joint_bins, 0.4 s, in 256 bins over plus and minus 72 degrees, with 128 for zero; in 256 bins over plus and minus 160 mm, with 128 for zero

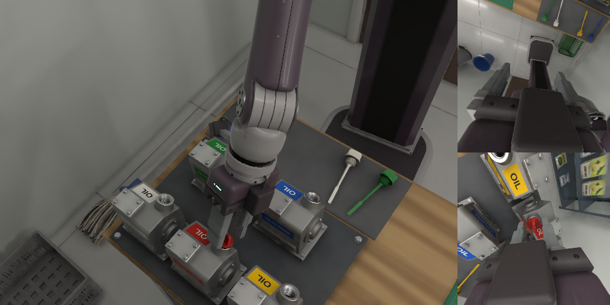R joints -15 88 -7 47 155 -28 145, 706 -57 137, 48 -7 -87, 82 -32 48, 35. L joints -9 -13 19 118 0 56 9, 317 151 435, 0 0 -100, 0 -100 0, 94. Torso joints 911. Camera 901 136 771, -42 -35 -84, -52 85 -10

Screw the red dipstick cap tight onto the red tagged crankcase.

128 130 127 127 129 127 42 95 128 128 128 128 128 128 128 255 128
